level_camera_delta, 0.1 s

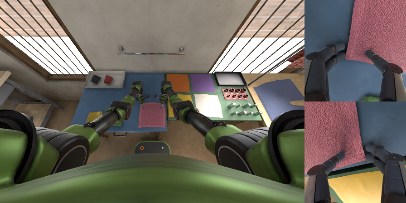R 94 927 438, -4 100 -2, 21 3 98, 46, tips 0 -32 145, 12 31 146, -12 30 146. L -100 927 438, 4 100 -2, 21 -3 -98, 45, tips 0 32 146, 12 -31 146, -12 -30 146. Base. Head 0 63. Camera 1705, 0 89 45, 100 0 0

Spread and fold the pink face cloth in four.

R500504497500500500486t500510498i500492499m500493499 L500504497500500500486t500489498i500507499m500507499 B500500500 E501500
